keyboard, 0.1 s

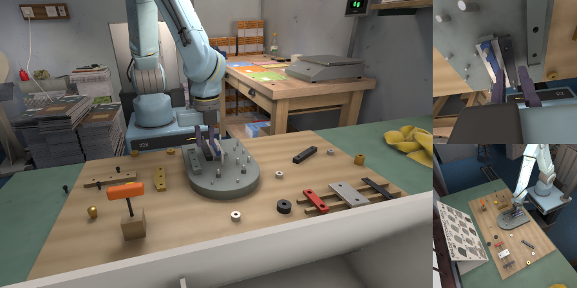R -31 277 585, 0 100 -2, -98 0 -22, 21. Camera 349, -2 44 90, 100 4 0

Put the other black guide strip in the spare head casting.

> d15 r5 e3
